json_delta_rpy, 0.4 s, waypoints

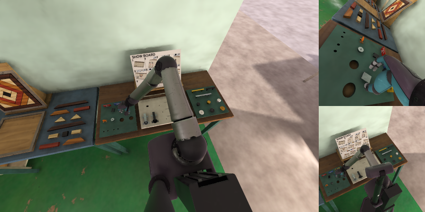R 480 341 917, 0 0 -100, 37 93 0, 48, tips 15 15 125, 24 78 126, 6 78 125, -10 40 66, -22 39 59. Base. Head -12 60. Camera 8 142 1752, 49 -10 -87, -20 -98 0

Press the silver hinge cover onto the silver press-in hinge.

{"arm": {"position": {"x": -0.2, "y": 0.5, "z": -23.0}, "rotation": {"roll": 0.4, "pitch": -0.1, "yaw": -1.1}, "grip": 0.35, "thumb": {"thumb_x": 0.6, "thumb_y": 11.0, "thumb_z": -1.0}, "index": {"index_x": 0.0, "index_y": -7.7, "index_z": -0.5}, "middle": {"middle_x": 0.0, "middle_y": -6.6, "middle_z": -0.5}, "ring": {"ring_x": 0.0, "ring_y": 0.0, "ring_z": -0.9}, "little": {"little_x": 0.1, "little_y": 0.0, "little_z": 0.0}}, "base": {"forward": 0.0, "left": 0.1, "turn_left": 0.0}}
